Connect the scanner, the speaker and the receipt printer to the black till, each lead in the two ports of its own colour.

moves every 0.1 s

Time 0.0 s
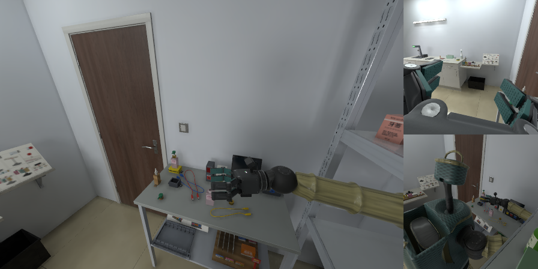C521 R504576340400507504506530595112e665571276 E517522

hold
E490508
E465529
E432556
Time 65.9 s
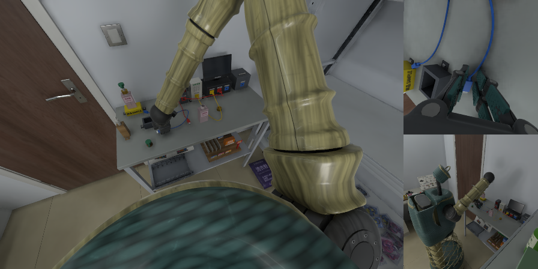C551 R443645376479589539542545421019e523493358 E480552

R499507502494500496500
R498505503490500494497
R498505504488501493500e488498495
R499505503488503493500e505511510
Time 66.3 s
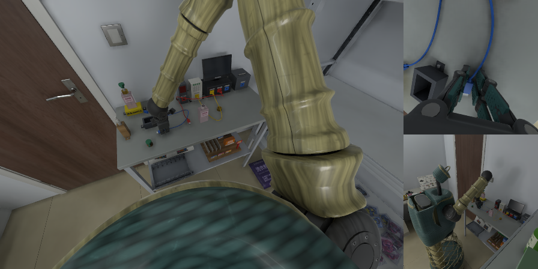C551 R443645378487596525544529415017e518490355 E480552

R500504502487506493500
R500503501486510493500
R499502499487513494500
R499502498490513496500
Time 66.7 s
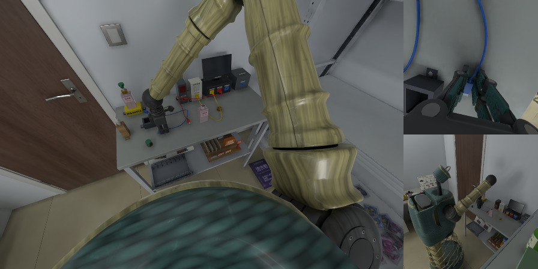C551 R442646377498600507532507406017e526500363 E480552

R500502499493511498500
R500502500495508499492
R500502500497504499492
R500502500499502499492
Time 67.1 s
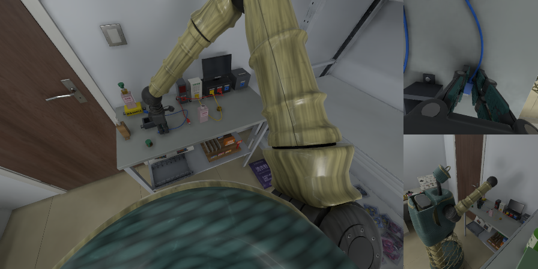C551 R442646377500600501523501403017e527503366 E480552

hold
R500502500500500500500
hold
hold
R500504500
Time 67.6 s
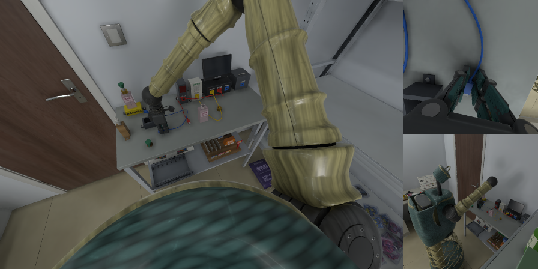C551 R442646377500600501523501403016e527503366 E480552

R500506500
R500507500
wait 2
R501496503
R503484508500502500500e512493498
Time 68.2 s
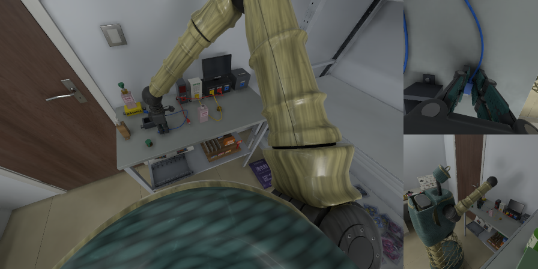C551 R443646378500600500523500403016e528503366 E480552

R507467521503505502500e524484494
R512456533506509505500e532477489
R515455541508512507500
R516459545511513509500
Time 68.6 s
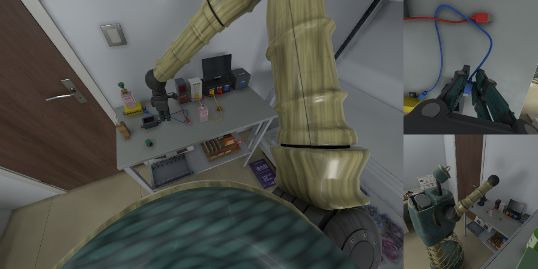C551 R447629391494599508510509401016e540494362 E480552

R518464546513514510500
R523466546514515511500e521471477
R530471544512516510500e519474477
R537475543510517509500e516476478
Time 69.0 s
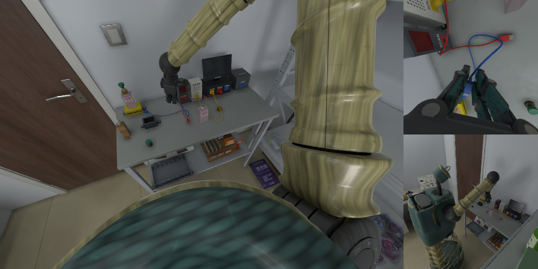C551 R457615411483594529485526405016e550483352 E480552

R544481539507518507500e518482482
R549486534503519505500e522489488
R554493530501519504500e525495492
R556497527499519504500
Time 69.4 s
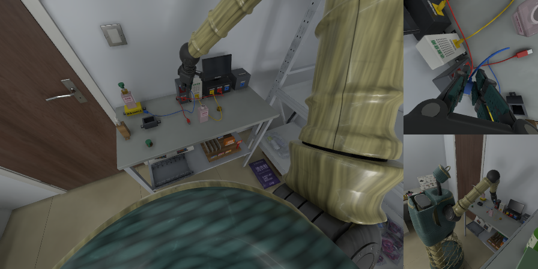C551 R479608426484591539457529414016e560478347 E480552

R557500524499519503500
R557502523499519503500e523500495
R557505521497519502500
R558509520493518502500
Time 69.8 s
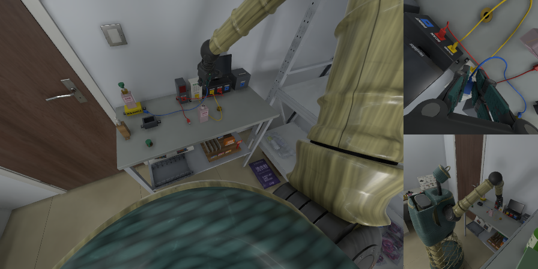C551 R504609436490591540434524429016e572479345 E480552

R558514519489518501500e540523511
R558518517486517500500e540531515
R556523514484516500500e534534516
R553526513483515500500e528536517
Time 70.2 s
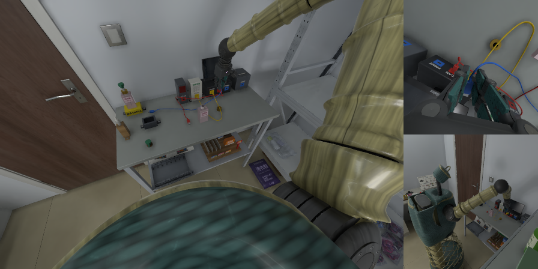C551 R529617443497597523417510445016e589491350 E480552

R550530513484514499500e521537519
R547533515486512499500
R536533519490510500500
R524529522495508500500
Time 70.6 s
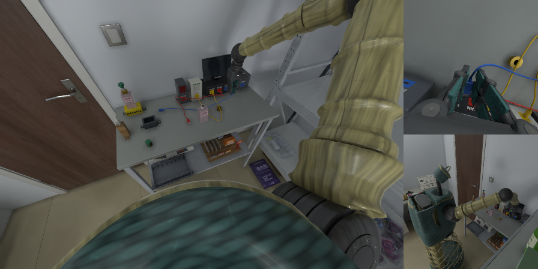C551 R548630450499600502408499460016e596507359 E480552

R510520519498504499500
R500511514500501499500
R497504507
R498501502
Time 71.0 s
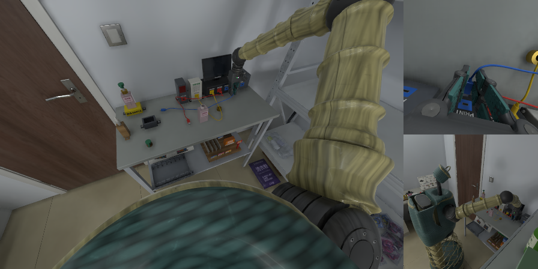C551 R551637456500600500407500464016e593514364 E480552

hold
hold
hold
hold
R498498499
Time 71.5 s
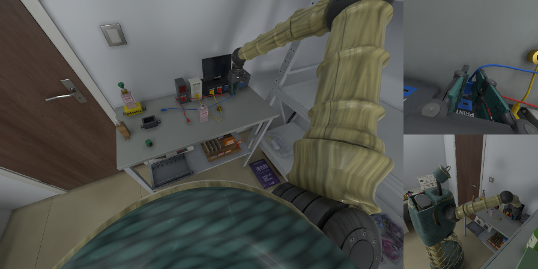C551 R551637457499600500407500464016e593514364 E480552

hold
hold
hold
R495500504
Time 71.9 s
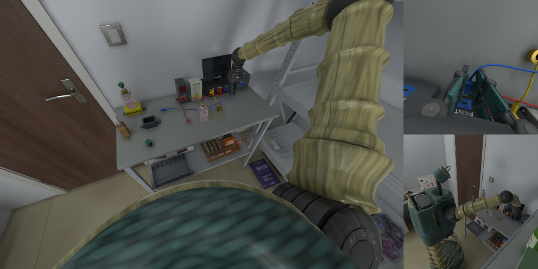C551 R551637456499600500407500464016e593514364 E480552

R491501509
R492501510
R495500508
R497499507e499506503
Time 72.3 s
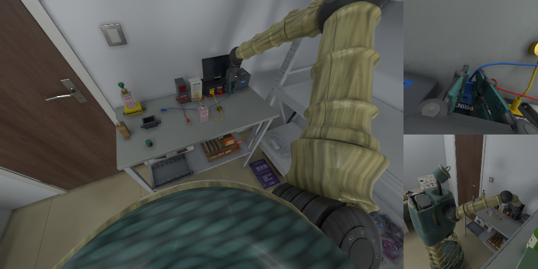C551 R548637460499600500407500464016e589516366 E480552

R497500506
R497500506
R497499507
R497500506
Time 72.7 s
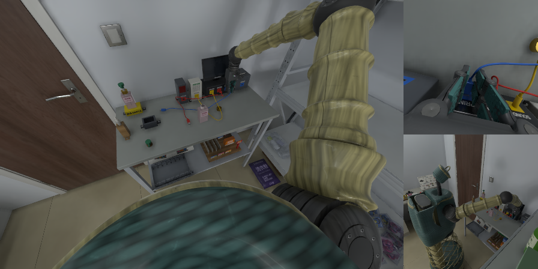C551 R547637463500600499407499464016e588518368 E480552

hold
hold
R497499506
R496499507
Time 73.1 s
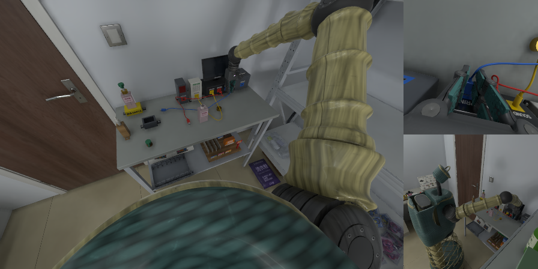C551 R547637463500600499407500464016e588518369 E480552

R496499509
R497498508
R497498508502501501500
R496499509
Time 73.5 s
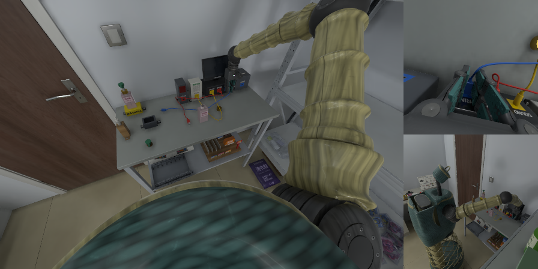C551 R546637464500600499407499464016e587519369 E480552

R496499510
R496499511
hold
hold
R496499507
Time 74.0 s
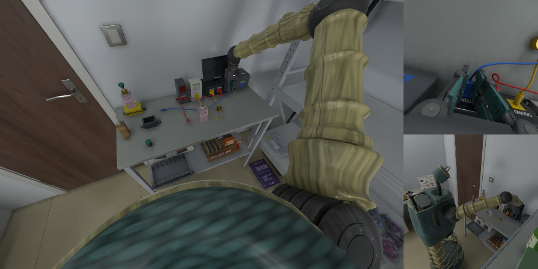C551 R546637464500600498407499464016e587519370 E480552

R498499503
R500499500
R500498499
R500498499
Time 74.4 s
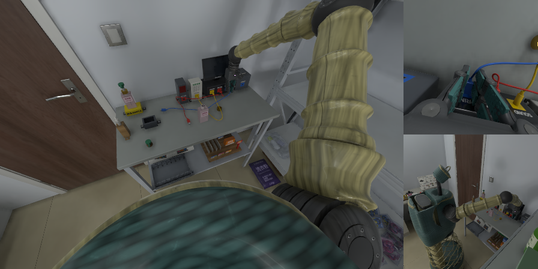C551 R547637463500600500407500464016e588518368 E480552

R499498499
hold
hold
R499498499500500500512
hold
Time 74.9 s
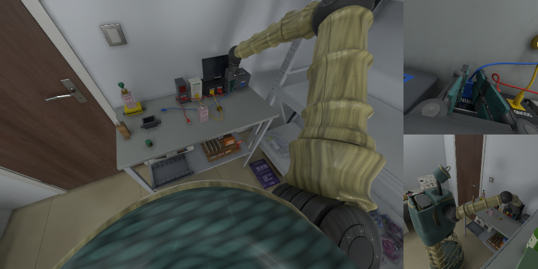C551 R547637463499600500407499464025e588518368 E480552

hold
hold
R501494498
R502483495
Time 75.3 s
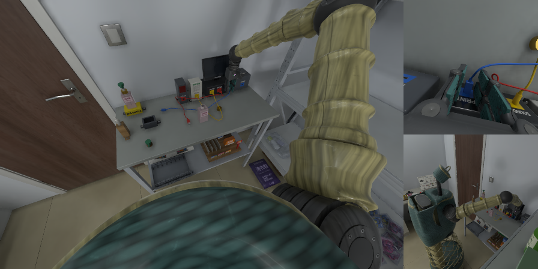C551 R547635462499600500407499464028e588517367 E480552

R503471485502494499514
R504462471506485498500e525467471
R498457466510477497500e528461464
R487457469513471495500e519461464
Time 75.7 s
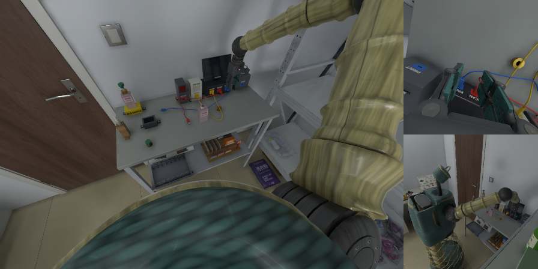C551 R547619452501599512419508442042e597504356 E480552

R475461475515468494500
R469466477515466493500
R467471477514465493500e503474476
R465478475512464492500e502481481
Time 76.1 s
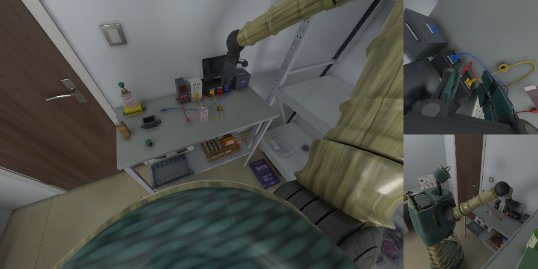C551 R534605441500594534459531414042e600489343 E480552

R464485475509463491500e500486487
R462489474507462489500e499490492
R462492474505463488500e498494496
R462496473503463488500
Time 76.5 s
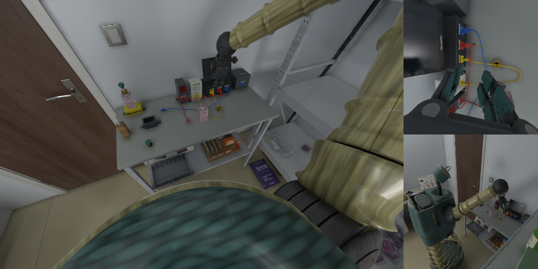C551 R518601430494591542517542411042e598484339 E480552

R463498473501462487500
R463499473501462487500e493500505
R463501474502462487500e491501506
R464503473503462487500e488501507
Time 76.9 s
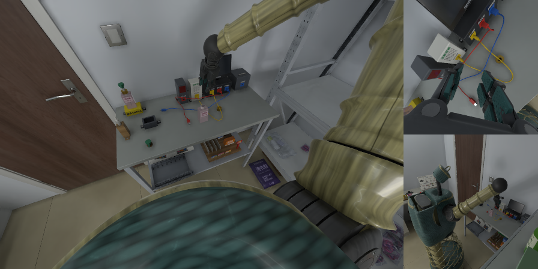C551 R502601418489591539570535438042e594483341 E480552

R464505474503463486500e483501509
R464508473501464484500e476500512
R464513474499465482500e466500514
R466517475498466480500e457500516
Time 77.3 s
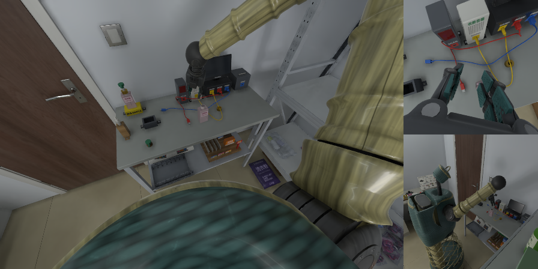C551 R486605407493594535598513485042e583483345 E480552

R469522477496468477500e447502518
R472527479495470474500e439505520
R474534481494471473500
R477539483493473473500
